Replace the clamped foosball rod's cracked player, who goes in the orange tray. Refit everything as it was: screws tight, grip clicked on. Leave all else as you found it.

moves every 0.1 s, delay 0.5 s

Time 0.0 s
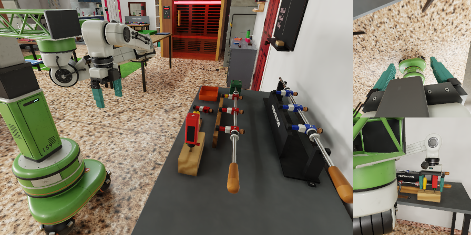C530 R438577415500600500463500407094e462544490

hold
R500498500
R500495500e500495500
R500490500e500490500
R500485500e500485500
R500481500e500482500
R499477500e500478500
R499473500e500476499
R500474500e500476500
R500476500e500477500
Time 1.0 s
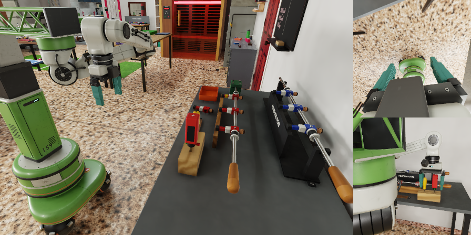C530 R438574415500600500463500407094e462542490

R500478500e500478500
R500478500e500478500
R500478500e500478500
R500478500e500478500
R500478500e500478500
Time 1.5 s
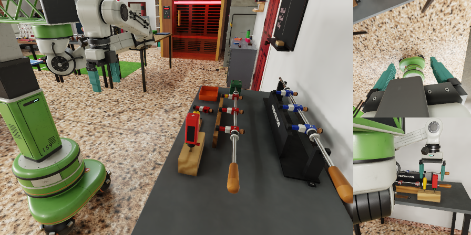C530 R438561415500600500463500407094e462530489

R500477500e500477500
R499477500e500477500
R499477500e500477500
R500478500e500478500
R500478500e500478500
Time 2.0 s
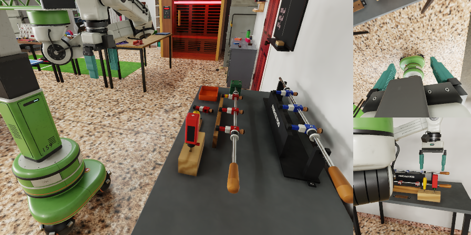C530 R438548415500600500463500407094e462516489

R500479500e500478500
R500478500e500478500
R500477500e500478500
R500478500e500478500
R499478500e500478500
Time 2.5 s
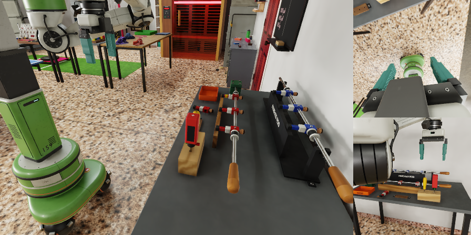C530 R438537415500600500463500407094e462506489

R499478500e500479500
R500479500e500480500
R500483500e500481501
R500487500e501484501
R500492500
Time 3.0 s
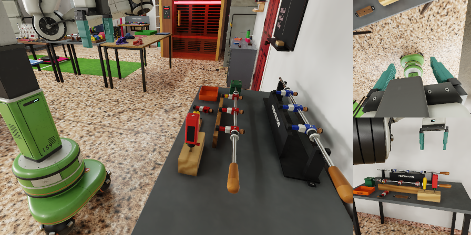C530 R438525415500600500463500407094e462494489

hold
hold
hold
hold
hold
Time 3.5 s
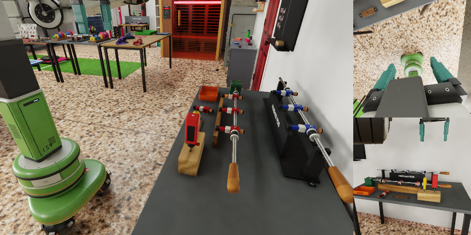C530 R438516414500600500463500407094e462483490

hold
Re504511495
Re507521489
Re507522488
hold
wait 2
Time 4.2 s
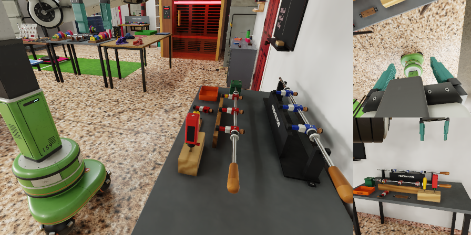C530 R438516415500600500463500407094e462485489

B501500500
B504501501
B508502501
B512502502
B515502503
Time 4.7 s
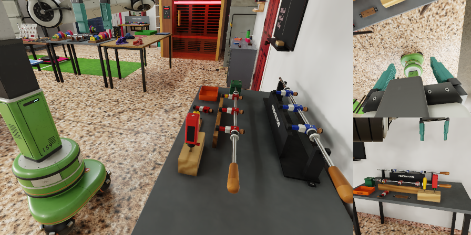C530 R438516415500600500463500407094e464491486

B518503503
B522504504
B526505505
R500500500 B529506505
B531506505
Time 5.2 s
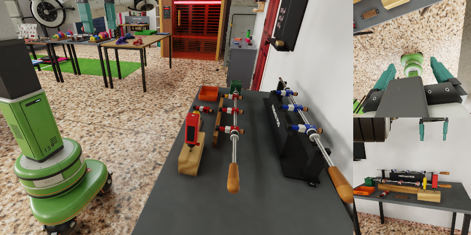C530 R443516414500600500463500407094e467491486

B533506506
B535506506
B536507506
B538507507
B539507507
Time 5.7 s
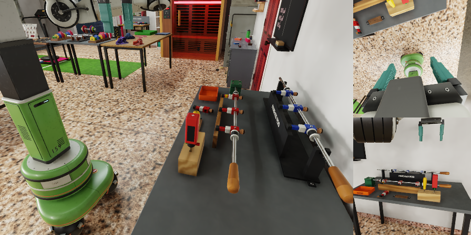C530 R458516414500600500465500406094e480490486

B539507507
B539507507
B539507507
B538507506
B537507506
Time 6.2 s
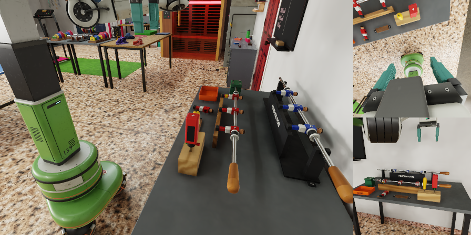C530 R480516415500600500467500406094e500491487

B536507507
B534507506
B532506505
B529505505
B526505505
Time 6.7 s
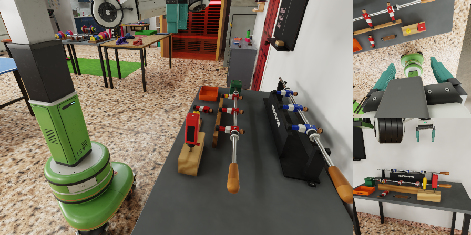C530 R503516415500600500469500405094e522491488

B524504504
B521504504
B517503503
B513502502
B509502502
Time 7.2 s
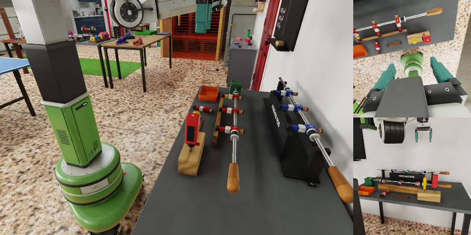C530 R523516416500600500472500404094e540491490

B505501501
hold
hold
hold
hold
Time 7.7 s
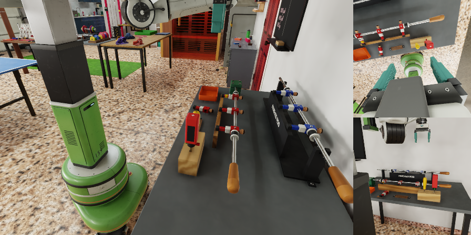C530 R533516417500600500473500404094e551491491

hold
R500503499500502500476e499498502
R502507497500504501500e499498503
R503514495499507502500e499501505
R505522493498510502500e498502506
R507529491498514503500e498502506
R508533489498516503500e499502503
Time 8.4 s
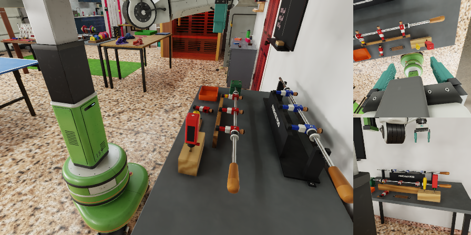C530 R534516417500600500472500404094e552490491

R508535488498518504500e503514499
R508536488497518504500e504524495
R508536487497518504500e505530493
R507536488498517503500
R505536488498517503500
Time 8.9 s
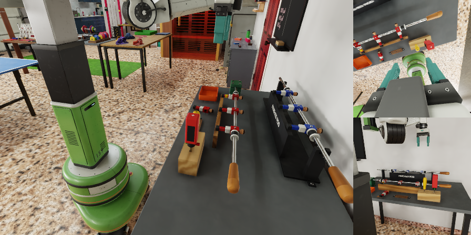C530 R536526414496600499458497409070e551491493

R504536488498518504500
R504535487497518504500
R502536487497518504500e501524489
R500536488498518503500
R500535488498518503500
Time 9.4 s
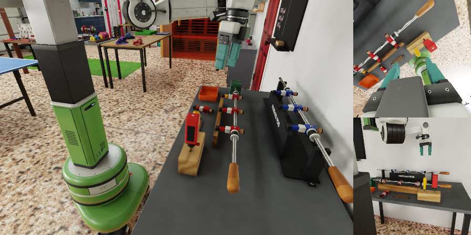C530 R540545408488599497432490428070e553502490

R499536487498517503500
R497536487498517504500
R495535487497518504500e499518483
R495535487497518503500
R494536487498518503500
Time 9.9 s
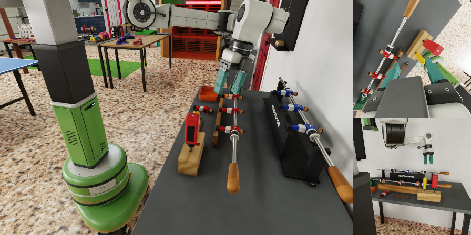C530 R542566400479598499411481458070e554519482

R494536487498517504500
R494535487497517504500
R493534487497517503500
R494530488498515503500
R495525491499512502500
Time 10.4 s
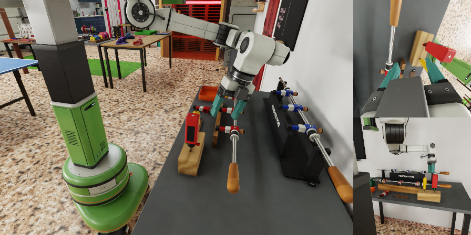C530 R540584394473596502404474486070e554528475

R497517494499509502500
R498510496499505501500
R499505498499502500500
hold
hold
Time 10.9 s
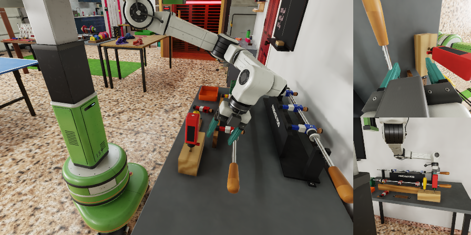C530 R537602387468594508407467517070e551538465

hold
hold
R497500501
R493501502500501500500
R489503503
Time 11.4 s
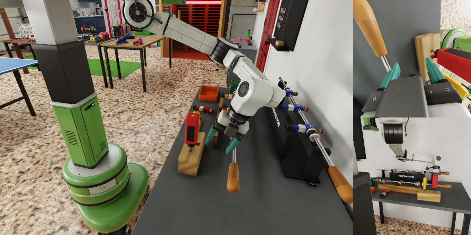C530 R536608385467594509410466526070e550541461

R487504503
R489505503
R493506502500501500500
R497506501
R499505500
R499504500
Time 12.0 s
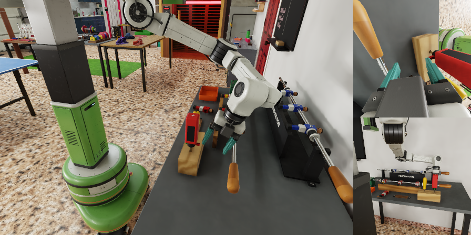C530 R533609386467594509410466527070e550542462

R499504500
hold
hold
hold
hold
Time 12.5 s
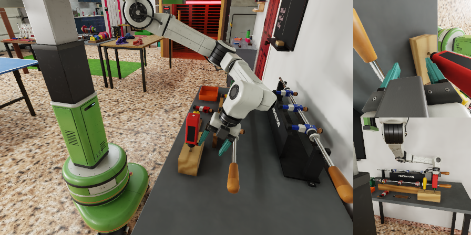C530 R530611387467594510410465527070e549544463

R499504501
R497504501
R495504502
R494504502
R494504502
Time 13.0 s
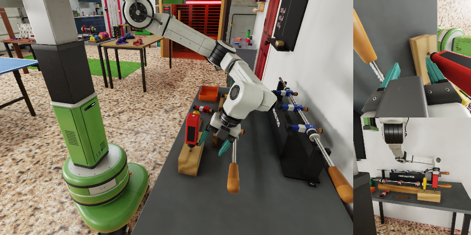C530 R530611387466594510411465527070e549544463

hold
hold
hold
R502502500
R506498499
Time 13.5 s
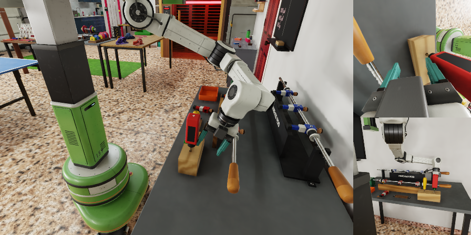C530 R528611387466594510411465527070e548545463

R511488497
R513477496
R509465497
R503456499e509477500
R500451500500500499500e510473501
R496450501500500498500e509473502
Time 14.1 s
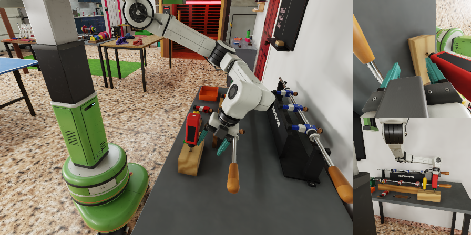C530 R530610387466594510410465527070e548545463

R488455504499500494500
R480462506497500490500
R473475508496500487500
R469487509495500486500
R472494509496500486500
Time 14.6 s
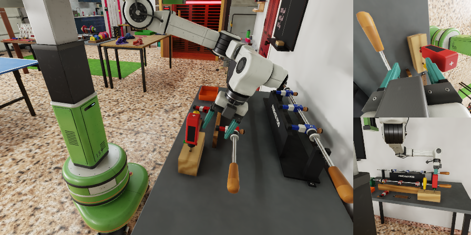C530 R532589386468594510410467528070e553534463

R477497507497500489500
R484499505498500492500e502492494
R490499503498500495500
hold
R499500500
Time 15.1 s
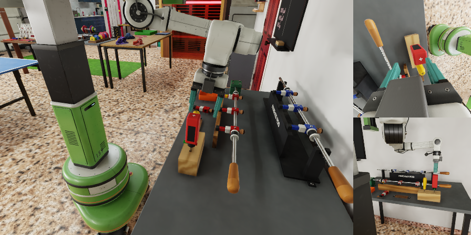C530 R520575390489599503405489529070e555524465

hold
hold
R499504500
R499509501
R500517501
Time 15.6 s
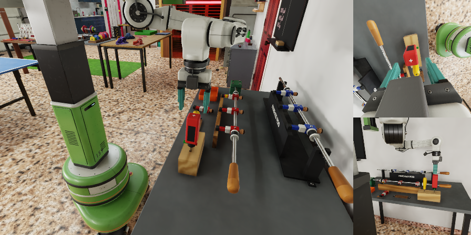C530 R514574392500600499404500529070e556521463

R500523500501501500500
R500528500
R499530500
R499530501e496514503
R499527500e496513502
R500519500e497510502
